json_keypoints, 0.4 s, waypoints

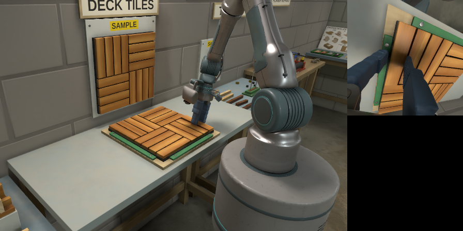R 418 -142 47, 1 28 -96, 0 96 28, 41. Base. Camera -194 740 582, 58 -69 -43, -75 -66 5
{"arm": {"points": [417.7, -175.6, 162.2, 418.4, -171.2, 38.4, 418.5, -112.5, 55.6]}, "base": [0.0, 0.0, 0.000]}

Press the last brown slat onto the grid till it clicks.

{"arm": {"points": [418.9, -169.8, 173.1, 418.7, -191.8, 51.2, 418.9, -130.8, 55.5]}, "base": [-0.1, 0.0, 0.000]}
